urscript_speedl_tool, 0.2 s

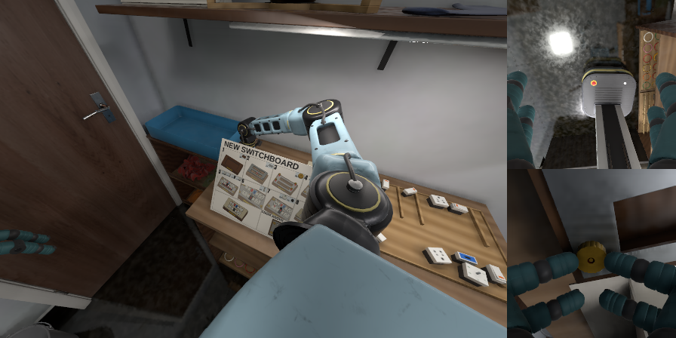R -30 583 564, -5 100 -7, 76 0 -65, 18, tips 18 -17 109, 19 17 109, -19 14 107, -19 -14 108. L -464 354 76, 0 100 0, 58 0 81, 112, tips 19 66 131, 19 -66 131, -19 -66 131, -19 66 131. Base. Head -54 46. Camera 624, 0 72 70, 100 0 0

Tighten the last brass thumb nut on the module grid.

speedl(in_tool([0.008, -0.040, -0.002, 0.17, 0.00, 2.05]), a=5) # right
rq_move(247) # right
set_thumb([0.000, 0.000, 0.000]) # right
set_index([0.000, 0.000, 0.000]) # right
set_middle([0.000, 0.000, 0.000]) # right
set_ring([0.000, 0.000, 0.000]) # right
speedl(in_tool([0.000, 0.000, 0.000, 0.00, 0.00, 0.00]), a=5) # left
rq_move(0) # left
set_thumb([0.000, 0.000, 0.000]) # left
set_index([0.000, 0.000, 0.000]) # left
set_middle([0.000, 0.000, 0.000]) # left
set_ring([0.000, 0.000, 0.000]) # left
set_base([0.000, 0.000, 0.00])
set_head([0.00, 0.00])
